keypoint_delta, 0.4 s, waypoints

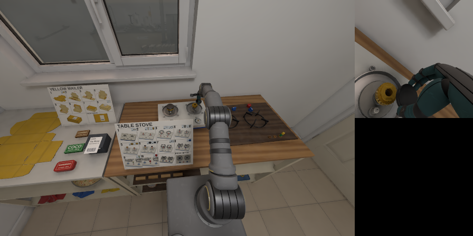R 165 598 704, 0 100 2, 10 -2 100, 40, tips 13 11 105, 20 63 105, 6 64 105. Base. Head -6 49. Camera 755, 0 75 66, 100 0 0

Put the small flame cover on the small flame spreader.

R497500501501500516498499487t501512499i499495499m500494499 B500500500
